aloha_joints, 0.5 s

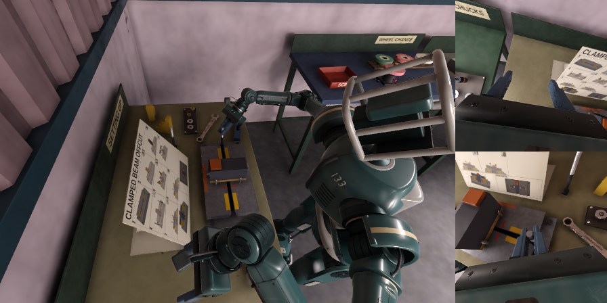R joints 15 69 -10 107 -88 59 -28, 491 -333 139, 52 50 -70, 69 -72 0, 11. L joints 113 66 -80 109 -101 96 54, 490 342 363, 56 14 -81, 24 -97 0, 74. Torso joints 467. Base. Camera 413 458 896, 3 -66 -75, -99 -11 5
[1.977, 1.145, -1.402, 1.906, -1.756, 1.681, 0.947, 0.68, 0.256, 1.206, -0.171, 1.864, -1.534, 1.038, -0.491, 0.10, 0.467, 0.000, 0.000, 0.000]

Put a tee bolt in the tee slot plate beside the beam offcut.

[1.977, 1.145, -1.402, 1.905, -1.757, 1.681, 0.946, 0.68, 0.293, 1.174, -0.246, 2.017, -1.680, 1.016, -0.289, 0.00, 0.467, 0.000, 0.000, 0.000]
